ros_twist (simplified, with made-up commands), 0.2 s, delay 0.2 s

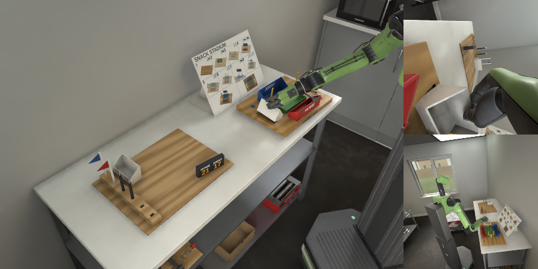R 435 -390 956, 56 -49 -67, 75 65 15, 0, tips 16 41 124, 21 54 125, 7 51 124, -13 49 122. Base. Camera 980 853 1917, -13 -75 -65, -98 18 0

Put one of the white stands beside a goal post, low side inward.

twist: {linear: {x: 0.029, y: 0.011, z: -0.025}, angular: {x: 0.09, y: -0.12, z: -0.06}}
gripper: {position: 0.000}
thumb: {thumb_x: 0.000, thumb_y: 0.000, thumb_z: 0.000}
index: {index_x: 0.000, index_y: 0.000, index_z: 0.000}
middle: {middle_x: 0.000, middle_y: 0.000, middle_z: 0.000}
ring: {ring_x: 0.000, ring_y: 0.000, ring_z: 0.000}
cmd_vel: {linear: {x: 0.000, y: 0.000}, angular: {z: 0.00}}
